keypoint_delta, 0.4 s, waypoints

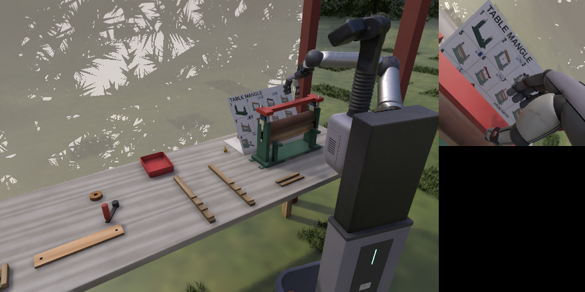R 320 456 1345, 0 100 -1, -52 1 85, 50, tips 12 7 105, 18 70 105, 3 70 105, -11 71 102. Base. Camera 771, -1 47 88, 100 3 0

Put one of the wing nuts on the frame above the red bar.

R500497500502500497498500504t500500500i500501500m500500500r500500500 B500500500
